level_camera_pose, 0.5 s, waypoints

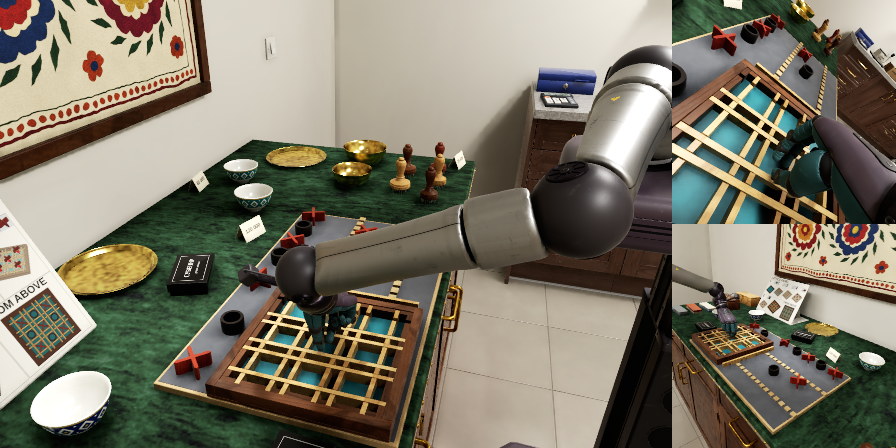R -27 584 699, 0 100 0, 31 0 95, 7, tips 15 35 125, 24 57 125, 6 57 125, -10 40 66, -21 39 59. Base. Camera 643, 0 46 89, 100 1 0
R493646425500600500531500595007t500500500i500500500m500500500r500500500l500500500 B500500500

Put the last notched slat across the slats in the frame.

R494645425500600500531500595005t500501500i499500500
